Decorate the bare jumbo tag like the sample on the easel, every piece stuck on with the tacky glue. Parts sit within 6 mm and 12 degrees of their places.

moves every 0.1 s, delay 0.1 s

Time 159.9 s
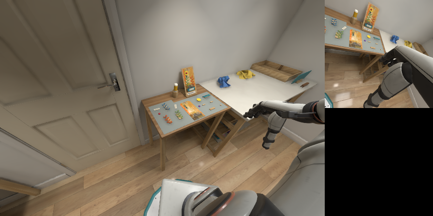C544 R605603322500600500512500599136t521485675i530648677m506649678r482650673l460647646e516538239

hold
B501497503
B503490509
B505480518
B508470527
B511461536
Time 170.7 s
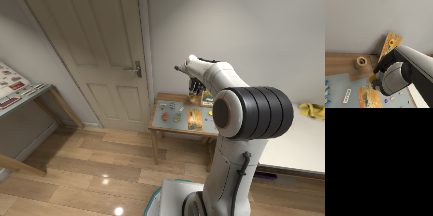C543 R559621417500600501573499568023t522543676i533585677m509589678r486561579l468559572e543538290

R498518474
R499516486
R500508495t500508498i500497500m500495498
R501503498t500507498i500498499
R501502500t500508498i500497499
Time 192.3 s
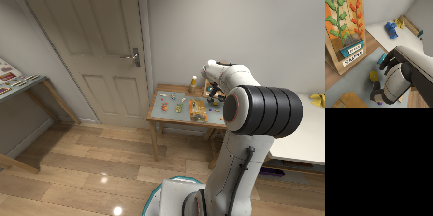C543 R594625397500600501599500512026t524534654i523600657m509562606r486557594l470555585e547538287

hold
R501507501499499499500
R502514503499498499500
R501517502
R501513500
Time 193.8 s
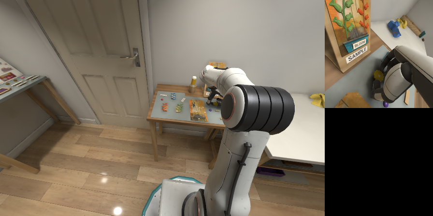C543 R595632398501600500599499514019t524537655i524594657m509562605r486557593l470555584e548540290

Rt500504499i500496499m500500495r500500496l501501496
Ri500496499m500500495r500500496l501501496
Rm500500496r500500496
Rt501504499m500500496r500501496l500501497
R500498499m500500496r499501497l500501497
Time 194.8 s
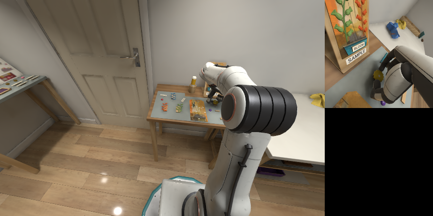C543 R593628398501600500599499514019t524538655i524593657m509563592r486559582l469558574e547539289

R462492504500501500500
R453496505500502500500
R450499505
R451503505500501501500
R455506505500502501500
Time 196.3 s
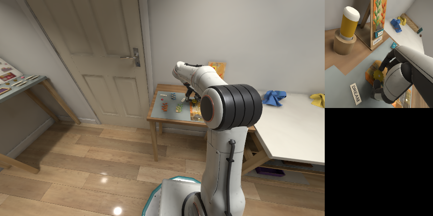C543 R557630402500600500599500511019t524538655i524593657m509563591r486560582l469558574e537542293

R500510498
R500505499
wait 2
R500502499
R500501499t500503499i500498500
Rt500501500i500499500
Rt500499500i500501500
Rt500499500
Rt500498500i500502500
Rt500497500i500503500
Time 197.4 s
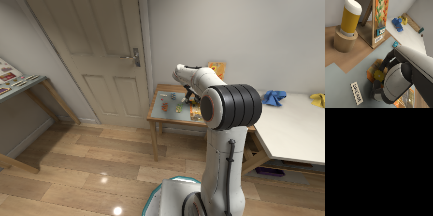C543 R557633402500600500599500511020t524537654i524593655m509563591r486560582l469558574e537542294

Rt499494501i499506500m500499502r500499502l500499502
R500500498i498507501m500499507l500500504
Rt499495501i498507502m500499510r500496505l500499505
Ri499505501m500500509r500497506l500500504
Ri499504501m500500506r500497505
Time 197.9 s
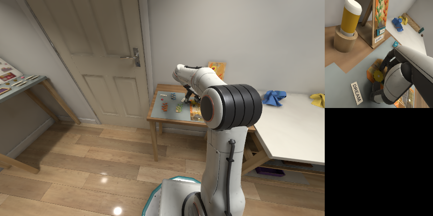C543 R557633402500600500599500512028t523531655i523600655m509562598r486558585l469558578e537542294

Rm500500504r500500503l501500502
Ri499502502r500500503l501500502
Rt501500500l500500502
Rr500501502l500499502
R500500499t500500502i499503504r500501502
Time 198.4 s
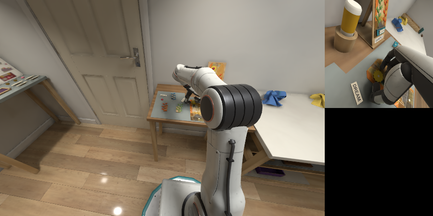C543 R557633402500600500599500512031t523530655i523602656m509562605r486556592l469557582e537542294

R500492498500499500500t499500502l501499501
R498485498500496500500t500504499i500498500l501499501
R490485496500488501500t501506498i501494497l501499501
R481489493500479501500
R475492491500473500500i500497499
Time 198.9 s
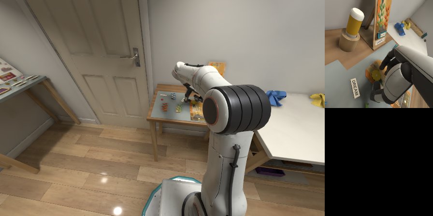C543 R555628401500600500598500520026t524534655i523600657m509562605r486557594l470556584e537540290

R473493491500470500500i501497500
R473494491500469500500t500502500i500497500
R472495491501469501500r500500499
R471495491501469501500t500504499i500497499m500500496r500500496l500501497
R472497491500469501500t500499500i500499500m500500501r500501500l501500500
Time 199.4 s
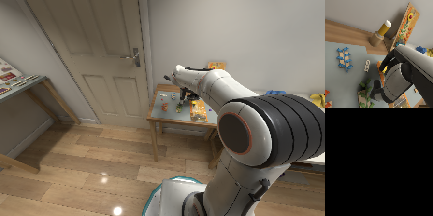C543 R539625396501600500569500572020t524537654i524596657m509562605r486557593l470555584e538533273

R472498491500469501500t500500501m500500502r500500502l500500501
R473498491501469502500i500501500
R473498491501469502500
R473499491500469502500
R475499492500471501500t500500499
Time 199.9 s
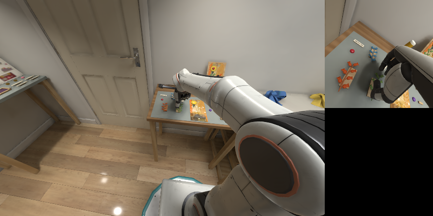C543 R525625392501600500523500597020t524538655i524595656m509562606r486557594l470556584e540531261

R477499492500473502500
R477499492500474502500
R477500493500474502500
R477500493500474502500
R477500493500474502500
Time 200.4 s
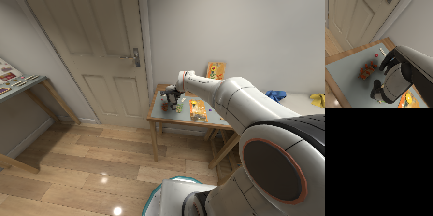C543 R511625387501600500467500594020t524538654i524595656m509562606r486557594l469556584e541531259

R478500493500475502500
R482500495499481502500
R489499497499488502500
R495499498499494502500
hold
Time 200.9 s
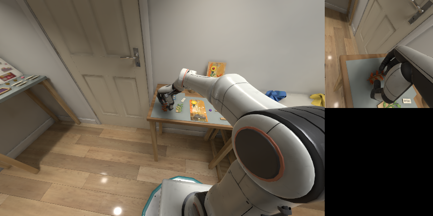C543 R502625385500600500437500578020t524538654i524595656m509562606r486557594l469556584e541532264

R500500499500500501500
hold
hold
R497505494
R494512489
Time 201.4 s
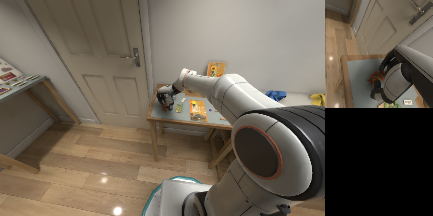C543 R501625385499600500436499577020t524538654i524595656m509562606r486557594l469556584e541532264

R495516490
R498514495
R500509499
hold
hold
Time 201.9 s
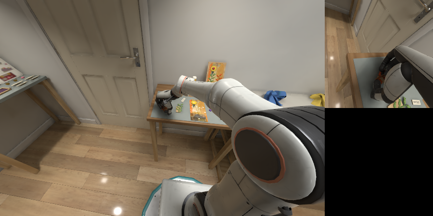C543 R499632382500600500436500577020t524538654i524595656m509562606r486557594l469556584e540532264

Rt500503500i500498500
R501499499t501508500i501492500
Rt500511500i501488500
Rt500509500i501490500
R501500499500500499500t500496499i500500499r500500499
Rt500498498i500499497m500500496r500501497l501500498
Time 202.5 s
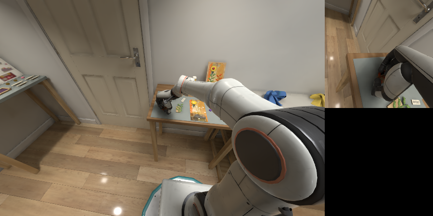C543 R499632382499600500437499577009t524545655i525588658m509562606r486557594l469556584e540532264

Rt500499498m500499495r500500496l501501496
Rt501503499i501496499m500500495r500500496
Rm500500495r500500496l501501496
Rt500503500m500500496r500500496l500501497
Ri500496499m500500496r500501496l500501497
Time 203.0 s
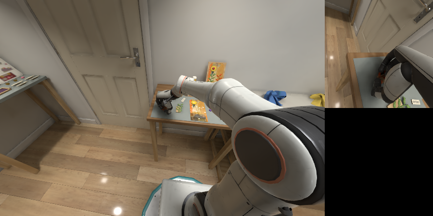C543 R500632382500600500437500577010t525543653i525587656m509562599r486557589l470557580e540532264

R500498499m500500496r500501496l500501497
R501493499m500501496r499501497l500501497
R502488499t501503499i501496499m500501497r499501497
R508486499
R517489497m500501499r500502498l500500499
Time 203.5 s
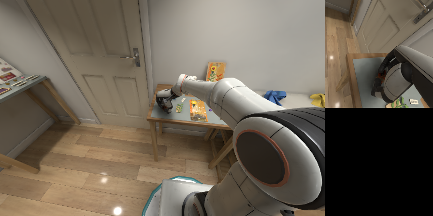C543 R500630381500600500436500577010t524543654i525586656m509563593r486558583l469559575e540532262

R532491495
R544492493
R551494492
R553496492500499500500
R555498491
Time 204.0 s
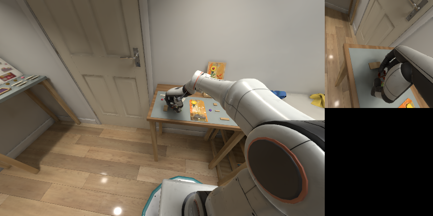C543 R515625380500600501436499577010t525543654i526586656m509563592r486560581l469559574e542531257

R555500491
R555502491
R554503492
R553505492
R549506492
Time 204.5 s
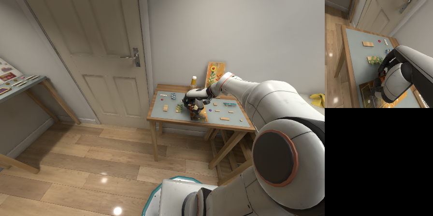C543 R547625375499600502436498577010t525543654i526586656m509563592r486560581l469559574e544531258

R540506494
R527505496
R514502498
hold
R500500499
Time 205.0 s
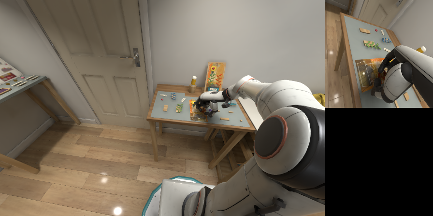C543 R565628373499600501436498577010t525543654i526586656m509563592r486560581l469559574e547532262

hold
hold
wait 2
R499500500
hold
hold
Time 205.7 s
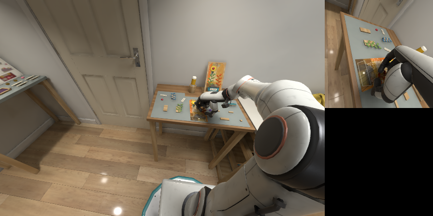C543 R565628373500600501436499577010t525543654i526586656m509563592r486560581l469559574e547532262

hold
R500503501497500502500
R500508503496500505500
R500511502497500504500
R500510500t500502500i500497499
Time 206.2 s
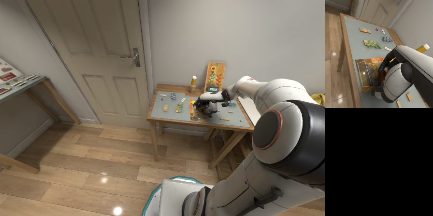C543 R565630373497600497436500577010t525543654i526586656m509563592r486560581l469559574e549532266

R500506499t500501500i500499500
Rt500499500i500501500
Ri500502500
Rt500498500i500503500
Rt500497500i500503500
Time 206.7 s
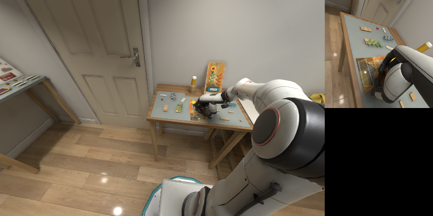C543 R565633374495600496436500577012t525542654i525587656m509563592r486560581l469559574e550533267

Rt500494500i499508500m500499502r500499502l500499502
Rt499491501i498513500m500499507l501498505
Rt499495500i498510500m500500509r500498509l500499505
Rt499498500i498507500m500500508l500501504
Rm500499506r500499506l500500504
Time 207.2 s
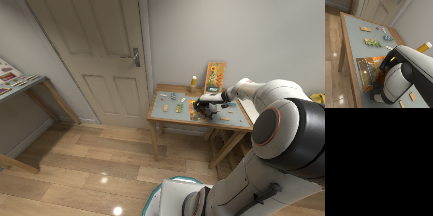C543 R565633374495600496436500577026t524534655i524600656m509562598r486558586l469557578e550533267

R503497496504500503500m500499504r500500503
R506494492508501506500t500499500r500500503
R505493493506501505500i500499500l501499501
R503493498i500498500m500500501l501499501
R506494504498500496500l501499501
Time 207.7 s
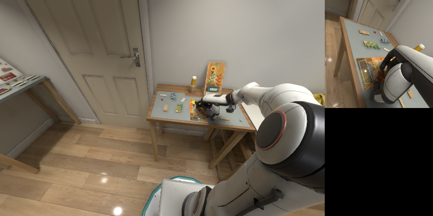C543 R566630372489599504437490577027t523533655i523602656m509562605r486557593l469556583e549532264

R511496507497500492500l501499501
R510498507497500492500
R507500505498500494500l500500501
R504500502
hold
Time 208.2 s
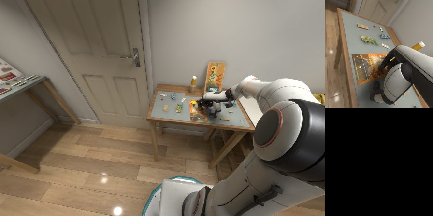C543 R570629375499600500436500577027t524533655i523601656m509562606r486557594l470555584e550532266

hold
hold
R499502500
R499505500
R499506500
R500505500
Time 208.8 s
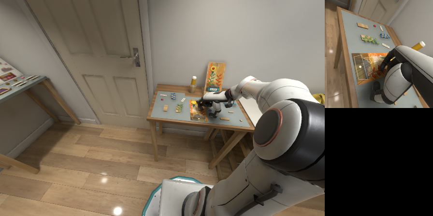C543 R571630375500600500436500577027t524533655i523601656m509562606r486557594l470556585e550533267

R500503500
R500501499
Ri500500501
hold
R500499499
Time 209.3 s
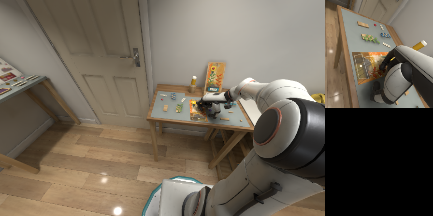C543 R571632375500600500436500577027t524533655i523600656m509562606r486557594l470556585e550533267

R499492500
R496484501500501500500t500504500i500497500
R486483507500503500500t501505500i501495500
R475488512500504500500t500502500i500499500
R466492518500506499500t500504499i500498499m500500497r500500497l501500498
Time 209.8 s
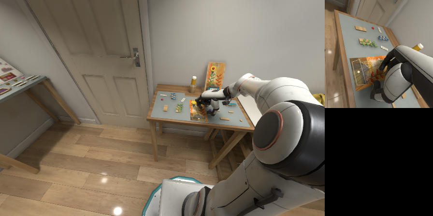C543 R566627377500600500439500579021t524537655i524597657m509562606r486557594l470556585e549532265

R460494521501508499500t500499500i500499500m500501500r500499500l501500500
R457497522501509500500t500501499i500497499m500500499r500500499l500500499
R457499521501508501500t500500501i500499500m500500502r500500501l500500501
R459500520502508501500t500501500i500499500m499500500
R463501518502507500500m500500501
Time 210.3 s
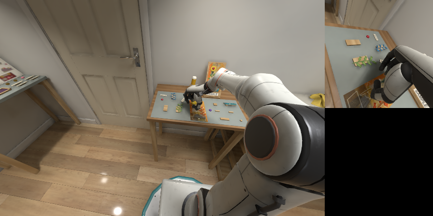C543 R544625388500600499451501587019t524538654i524595656m509562605r486557593l470556584e545532265

R472501514502505500500
R482501509501504501500
R491500504501502501500
hold
hold
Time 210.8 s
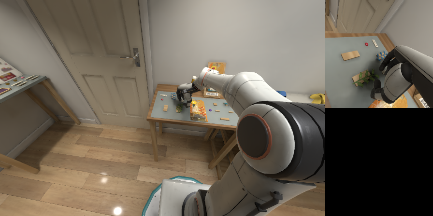C543 R533626394501600500457500590019t524538654i524595656m509562605r486557593l470556584e544532267

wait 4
R501499499
hold
hold
hold
R501507499
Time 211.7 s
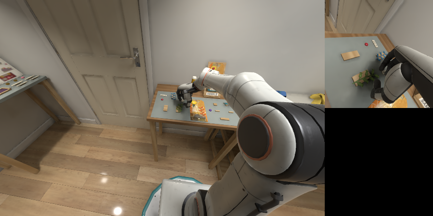C543 R533626394500600501457500590019t524538654i524595656m509562605r486557593l470556584e544532267

R501514499
R501517499500499500500
R501513499
R500508499
R500502499
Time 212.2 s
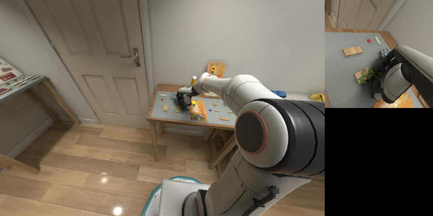C543 R534633393500600500456500590019t524538654i524595656m509562605r486557593l470556584e544533269

R499499494
R499499489
R498499488
R498499489
R500498496
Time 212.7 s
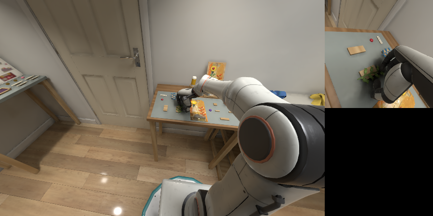C543 R533633390500600501457499590019t524538654i524595656m509562605r486557593l470556584e543532266

R501497503
R500491503
R497485497500498500500t500497500i500503500
R490484487500494500500t499494500i499506500
R484488479500492500500
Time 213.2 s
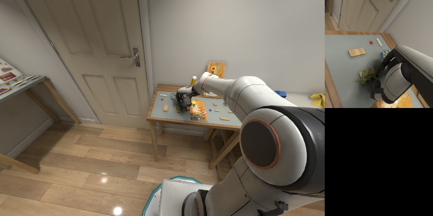C543 R532629389500600501456499590020t524538654i524596656m509562605r486557593l470556584e543532264

R484492480500492500500
R487494484500494500500
R494497492499497501500
R499499497499499501500
hold
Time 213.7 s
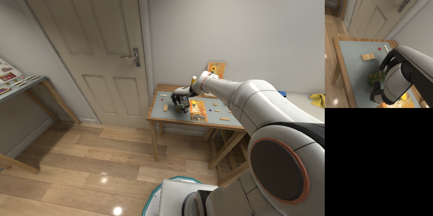C543 R526625381500600501446499584027t523533654i523601656m509562605r486557593l470556584e542531257

hold
R495506496
R490513493
R492516494
R497514497500501500500
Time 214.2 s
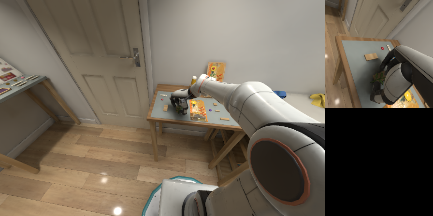C543 R524628380500600500445500584027t523533654i523601656m509562605r486557593l470556584e542531257

R500508499
hold
hold
Rt501505500i500497500
Rt501511500i501492500
Rt501513500i501488500
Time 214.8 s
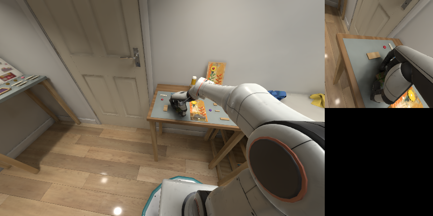C543 R523632379500600500446500584026t523534654i523600656m509562605r486557593l470556584e542531258

Ri502488500
Rt500496501i500500499
Rt500495500i500500499m500500498r500500499l500500499
Rt500500499i500497499m500499495r500500496l501500496
hold
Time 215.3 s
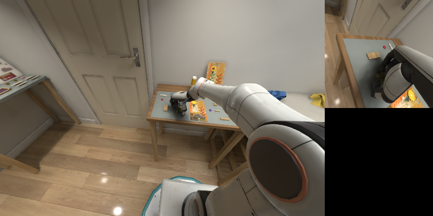C543 R523632379500600500446500584015t524540655i525591656m509562604r486557593l470556584e542531257

Ri501495499m500500495r500500496l501501496
Rt501504499m500500495r500500496l501501496
Rm500500496r500500496
R501499499i500496499m500500496r500501496l500501497
R501494499m500501496r499501497l500501497
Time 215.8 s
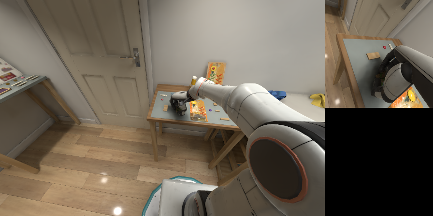C543 R523632379500600500446500584009t525544653i525588656m509561596r487557586l470557577e542531257

R502488499r499501497
R507485499500499500500t500501500i501497499m500502498r499502498l500501498
R514486498m500501500l500501500
R526489495500498500500t500501502i500500502m500499513r500499511l501497510
R537491493500498500500t499500501i499501501
